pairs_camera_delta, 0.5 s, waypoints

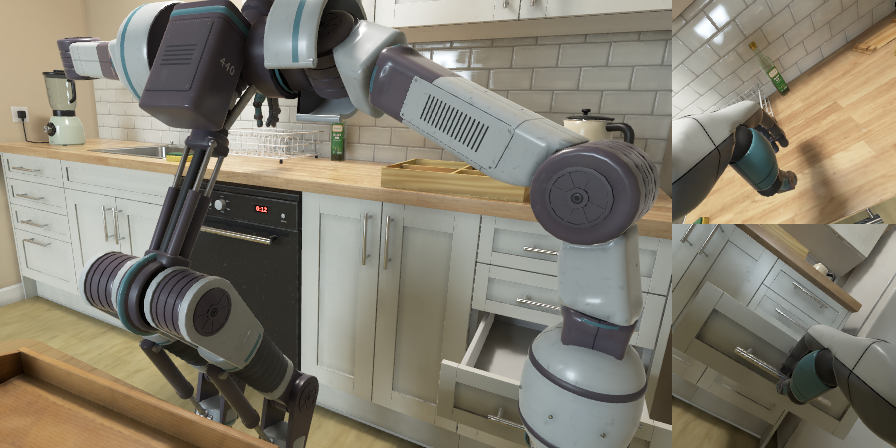R 412 428 873, 29 61 74, 38 -78 49, 0, tips 22 52 152, 30 71 154, 6 72 154. L -247 -361 1533, -3 97 25, -47 21 -86, 45, tips 21 -25 153, 30 -91 155, 6 -90 154. Base. Camera 1128, 3 -97 -25

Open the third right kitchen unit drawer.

R: position x=-14 y=+4 z=-27 rotation rx=+0.0 ry=+0.1 rz=-0.1 thumb thumb_x=+4 thumb_y=+22 thumb_z=-9 index index_x=-1 index_y=-18 index_z=-7 middle middle_x=+0 middle_y=-8 middle_z=-4 | L: position x=-1 y=+0 z=+0 grip=-1 thumb thumb_x=+0 thumb_y=+0 thumb_z=+0 middle middle_x=+0 middle_y=+0 middle_z=+0 | base forward=+0 left=+0 turn_left=+0.0
